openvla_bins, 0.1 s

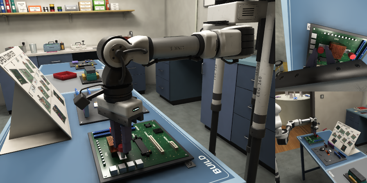R -38 129 509, 5 95 30, -70 -18 69, 24. Base. Camera 335, -5 -95 -30

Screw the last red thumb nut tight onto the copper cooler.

128 128 128 126 85 115 56 128 128 128
